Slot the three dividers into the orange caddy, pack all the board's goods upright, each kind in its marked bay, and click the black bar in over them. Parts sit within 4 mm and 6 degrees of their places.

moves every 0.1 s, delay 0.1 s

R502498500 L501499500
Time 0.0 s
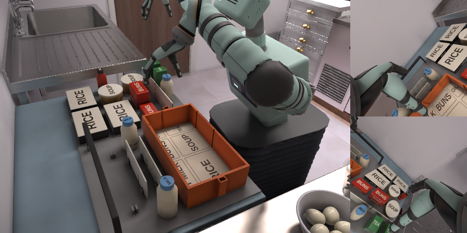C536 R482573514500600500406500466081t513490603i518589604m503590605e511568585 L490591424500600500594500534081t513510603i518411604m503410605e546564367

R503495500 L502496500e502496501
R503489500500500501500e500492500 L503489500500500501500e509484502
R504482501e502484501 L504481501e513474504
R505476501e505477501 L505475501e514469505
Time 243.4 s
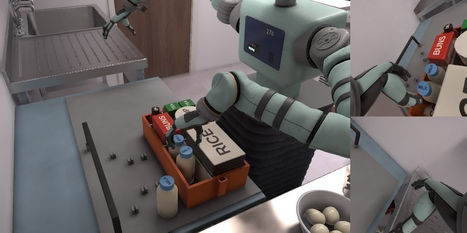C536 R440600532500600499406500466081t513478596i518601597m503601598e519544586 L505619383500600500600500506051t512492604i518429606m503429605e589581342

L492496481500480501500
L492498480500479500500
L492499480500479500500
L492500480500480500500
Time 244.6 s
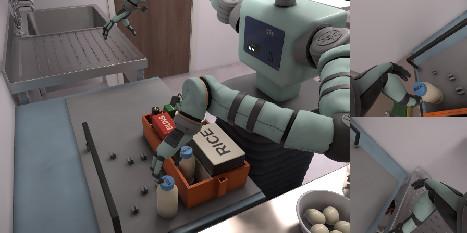C536 R440600532500600499406500466081t513478596i518601597m503601598e519544586 L494621361500600500565500576051t512492604i518429606m503429605e577581346

L501499499
hold
hold
L501501500
L501504500
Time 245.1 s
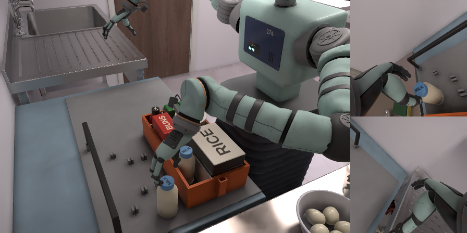C536 R440600532500600499406500466081t513478596i518601597m503601598e519544586 L494622361500600500565500576051t512492604i518429606m503429605e577581346

L501508500
L501512500
L501514499
L501513499
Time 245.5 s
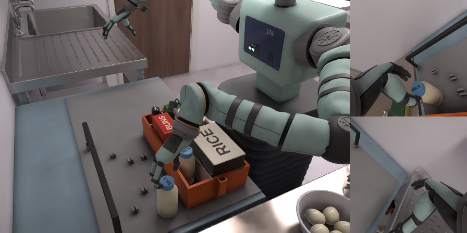C536 R440600532500600499406500466081t513478596i518601597m503601598e519544586 L494627361500600500565500576051t512492604i518429606m503429605e577584346

L501509500
L502505500
L502502500
hold
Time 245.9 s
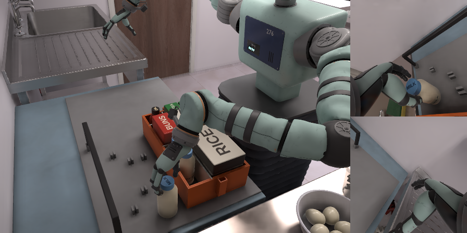C536 R440600532500600499406500466081t513478596i518601597m503601598e519544586 L494631361500600500565500576051t512492604i518429606m503429605e578586346

hold
hold
Lt500494500i500504500m500505500
hold
Li500505500m500505500
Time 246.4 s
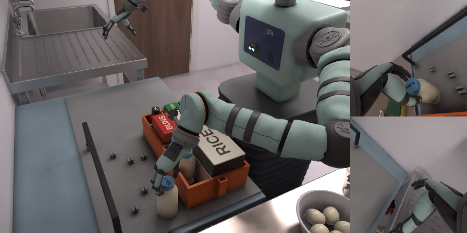C536 R440600532500600499406500466081t513478596i518601597m503601598e519544586 L494631361500600500565500576045t513489605i518431606m503432605e578586346

Lt500496500i500505500m500505500
Lt500496500i500505500m500505500
Lt500496500i500506500m500505500
Lt500496500i500506500m500505500
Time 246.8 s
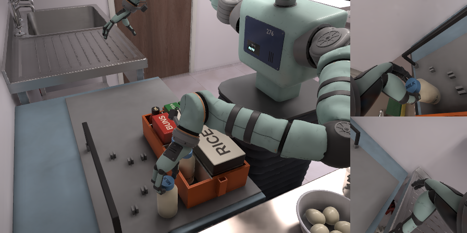C536 R440600532500600499406500466081t513478596i518601597m503601598e519544586 L494631361500600500565500576034t513484605i518437606m503438605e578586346

Lt500496500i500506500m500505500
Lt500501500i500501500m500505500
Lt500497499i500503499m500501499
Lt501489498i500508498m500502499
Lt502481496i500512497m500504499
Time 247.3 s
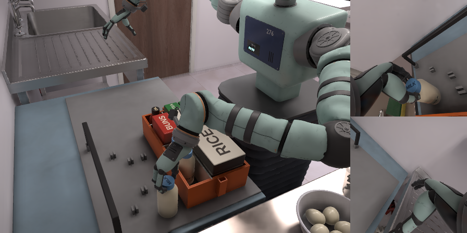C536 R440600532500600499406500466081t513478596i518601597m503601598e519544586 L494631361500600500565500576030t513483604i518440605m503441605e578586346

L501495500t502479495i500513496m500505498
L501489500i499514496m501506498
L501477500
L501465500
L502457501
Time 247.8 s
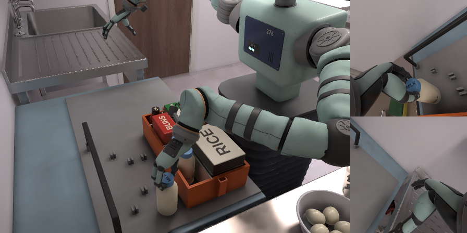C536 R440600532500600500406500466081t513478596i518601597m503601598e519544586 L494624361500600500565500576029t513483604i518441605m504442605e577581346

L502454501
L503458502
L506465503499499500500
L508474505
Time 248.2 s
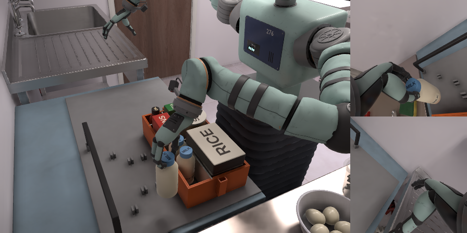C536 R440600532500600499406500466081t513478596i518601597m503601598e519544586 L495606362500600500564500576029t513482604i518441605m504442605e577571345

L510484506500499500500
L513491508500498500500
L514495509500498500500
L515499510500498500500
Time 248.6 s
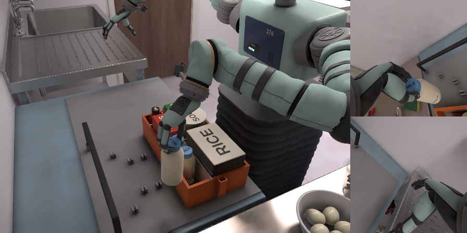C536 R440600532500600499406500466081t513478596i518601597m503601598e519544586 L499601365499600499562501578029t513483604i518441605m504442605e578567344

L515500510501498500500
L515500510501498500500
L515501510500498499500
L515502510500498499500
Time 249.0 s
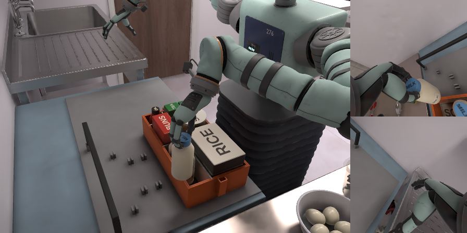C536 R440600532500600499406500466081t513478596i518601597m503601598e519544586 L506602369499600500560501580029t513483604i518441605m504442605e580565343

L514502510500498500500e502501499
L513502508500498500500
L511502507
L508500505500499500500
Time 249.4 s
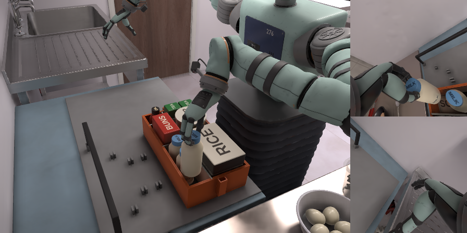C536 R440600532500600499406500466081t513478596i518601597m503601598e519544586 L511604373499600499558501582029t513483604i518441605m504442605e582565343

L505499503
L504499502
hold
hold
